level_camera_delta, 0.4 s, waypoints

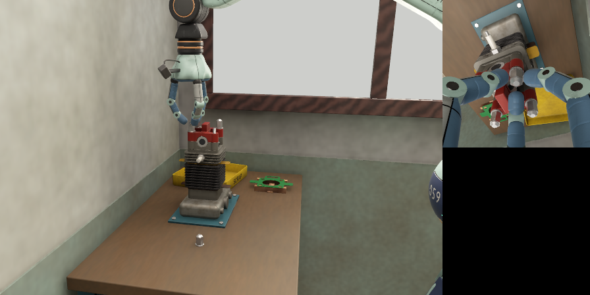R -69 169 942, 1 100 1, -43 0 90, 19, tips 0 -18 146, 15 9 146, -15 9 146. Base. Camera 411, 0 25 97, 100 -1 0

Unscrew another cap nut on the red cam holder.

R500502500501604501501t500501500i500500500m501500500
